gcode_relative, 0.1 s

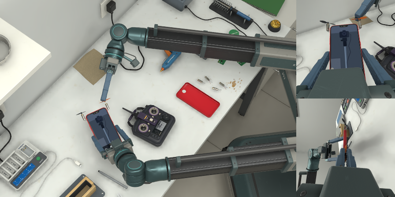R 847 -148 127, 33 89 -31, 7 -35 -93, 4. L 852 -25 89, 31 -82 -47, -93 -36 0, 78. Camera 862 709 1636, -10 -48 -87, -99 14 3

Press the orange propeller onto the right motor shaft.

T1 G91 G1 X-0.4 Y0.7 Z-0.4 A0.0 B0.0 C0.0 S0.0
T2 G91 G1 X0.0 Y0.0 Z0.0 A0.0 B0.0 C0.0 S68.2
